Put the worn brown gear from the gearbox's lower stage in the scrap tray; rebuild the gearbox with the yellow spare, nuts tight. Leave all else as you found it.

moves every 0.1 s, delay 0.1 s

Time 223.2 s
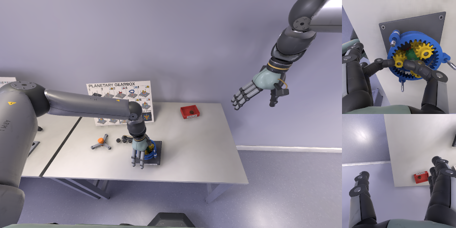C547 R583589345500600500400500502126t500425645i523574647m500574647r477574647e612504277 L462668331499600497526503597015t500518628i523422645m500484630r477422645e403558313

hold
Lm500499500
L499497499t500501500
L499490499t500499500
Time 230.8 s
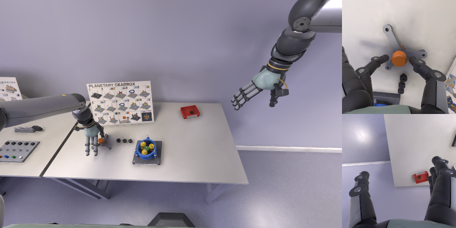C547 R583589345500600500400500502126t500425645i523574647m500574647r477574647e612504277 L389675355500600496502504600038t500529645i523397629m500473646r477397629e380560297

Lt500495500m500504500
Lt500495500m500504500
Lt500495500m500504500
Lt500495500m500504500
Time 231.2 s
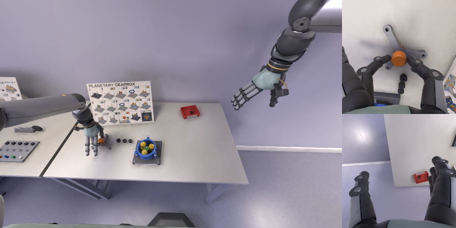C547 R583589345500600500400500502126t500425645i523574647m500574647r477574647e612504277 L389675355500600496502504600030t500524645i523397629m500477646r477397629e380560297

Lt500499500m500501500
Lt500493498i500503503m500511497r500502502
Lt500487495i500506505m500522492r500505505
Lt500481493m500528488r500506505
Lt500482493i500506505r500506505
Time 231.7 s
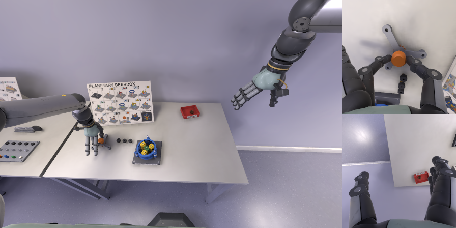C547 R583589345500600500400500502126t500425645i523574647m500574647r477574647e612504277 L389675355500600496502504600026t500523645i523401632m500479646r477400631e380561297

Lt500481492i500506505m500527488r500506505
Lt500483494i500506505m500524491r500506505
Lt500489497i500507505m500515495r500507505
L500497499t500492498m500512497
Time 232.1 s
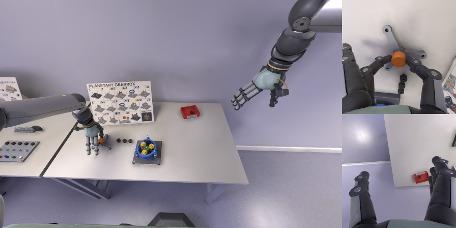C547 R583589345500600500400500502126t500425645i523574647m500574647r477574647e612504277 L389675355500600496502504600025t500522644i523407637m500479646r477407637e380561297

L501486499m500513496
L503473498i500503502r500504502
L511461497i500503502r500504502
L522457494t500490497i500503502m500515495r500504502
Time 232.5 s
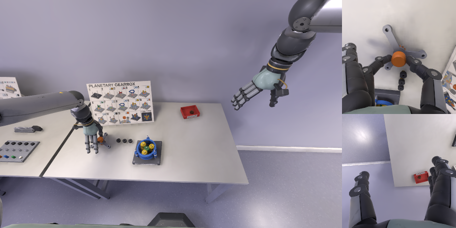C547 R583589345500600500400500502126t500425645i523574647m500574647r477574647e612504276 L390668355500600496502504600026t500523645i523412640m500479646r477413641e378555294

L536462491t500488496i500501501m500517494r500505502
L546472489t500486495m500520492r500505502
L550477488t500484495i500499499m500523491r500505502e510488509
L553478488t500483494i500498499m500526489r500504502
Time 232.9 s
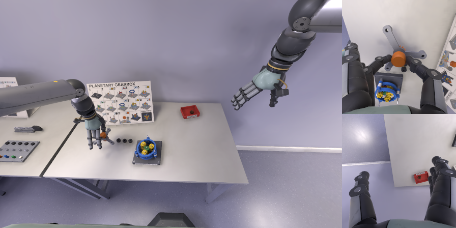C547 R583589346500600500400500502126t500425645i523574647m500574647r477574647e612504277 L406653352500600496502504600026t500522645i523413641m500479646r477419643e378549294

L552481488t500481493m500528488
L551484488500501500500i500501500
L554488487i500501500
L554493487e527491521
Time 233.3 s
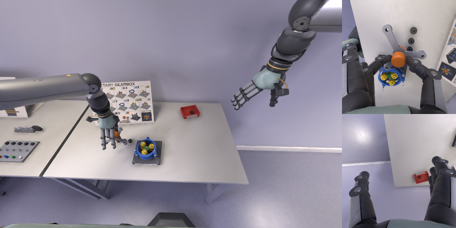C547 R583589345500600500400500502126t500425645i523574647m500574647r477574647e612504277 L429645347499600497503503600025t500521645i523413641m500479646r477422645e384546300

L556497487i500504502e532489523
L554499488e533493522
L550499488i500506503e533499520
L544499489e530502517
